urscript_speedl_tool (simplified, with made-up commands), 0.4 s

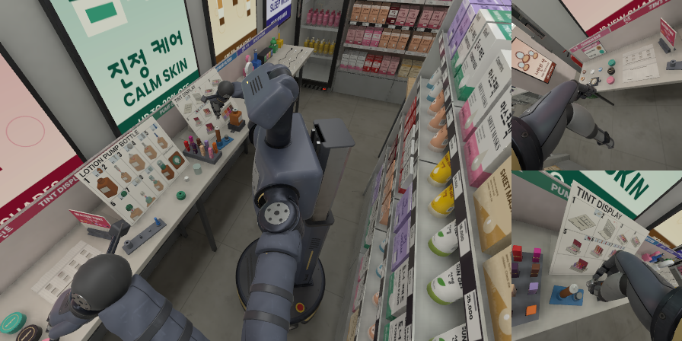R -223 713 1090, -3 100 5, -54 -6 84, 3, tips 16 35 125, 16 60 125, 7 45 63, -10 42 56, -22 42 51. L -333 547 133, 0 100 0, 100 0 7, 96, tips 15 12 123, 21 -106 124, 4 -106 125, -13 -107 122, -28 -104 102. Base. Camera 1731, -2 72 69, 100 3 0

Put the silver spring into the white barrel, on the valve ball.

right: speedl(in_tool([-0.201, 0.121, 0.021, -0.01, -0.01, 0.12]), a=5)
right: rq_move(255)
right: set_thumb([0.000, 0.000, 0.000])
right: set_index([0.000, 0.000, 0.000])
right: set_middle([0.000, 0.000, 0.000])
right: set_ring([0.000, 0.000, 0.000])
right: set_little([0.000, 0.000, 0.000])
left: speedl(in_tool([0.000, 0.000, 0.000, 0.00, 0.00, 0.00]), a=5)
left: rq_move(0)
left: set_thumb([0.000, 0.000, 0.000])
left: set_index([0.000, 0.000, 0.000])
left: set_middle([0.000, 0.000, 0.000])
left: set_ring([0.000, 0.000, 0.000])
left: set_little([0.000, 0.000, 0.000])
set_base([0.000, 0.000, 0.000])
